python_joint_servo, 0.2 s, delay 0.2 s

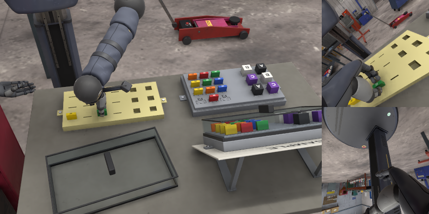R joints 1 53 -86 74 -27 53 -129, 60 -172 683, 5 98 20, -58 19 -80, 96, tips 15 -12 123, 21 106 124, 4 106 125, -13 107 122, -28 104 102. L joints 79 9 -100 48 110 -108 -147, 527 115 906, -4 2 -100, 99 -12 -4, 16, tips 15 -32 124, 24 -62 126, 7 -62 125, -10 -40 66, -21 -39 59. Torso joints 747. Base. Camera 1305 79 1666, -68 21 -70, 29 96 0
right.servo_j([0.012, 0.923, -1.499, 1.295, -0.475, 0.933, -2.252])
right.gripper.move(0.096)
right.move_thumb(0.015, -0.012, 0.123)
right.move_index(0.021, 0.106, 0.124)
right.move_middle(0.004, 0.106, 0.125)
right.move_ring(-0.013, 0.107, 0.122)
right.move_little(-0.028, 0.104, 0.102)
left.servo_j([1.382, 0.161, -1.747, 0.832, 1.927, -1.879, -2.563])
left.gripper.move(0.016)
left.move_thumb(0.015, -0.032, 0.124)
left.move_index(0.024, -0.062, 0.126)
left.move_middle(0.007, -0.062, 0.125)
left.move_ring(-0.010, -0.040, 0.066)
left.move_little(-0.021, -0.039, 0.059)
torso.move(0.747)
base.move(0.000, 0.000, 0.000)

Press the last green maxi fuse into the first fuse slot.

left.servo_j([1.383, 0.160, -1.746, 0.829, 1.927, -1.879, -2.564])
left.gripper.move(0.013)
left.move_thumb(0.015, -0.034, 0.124)
left.move_index(0.024, -0.059, 0.126)
left.move_middle(0.007, -0.060, 0.125)
left.move_ring(-0.010, -0.040, 0.065)
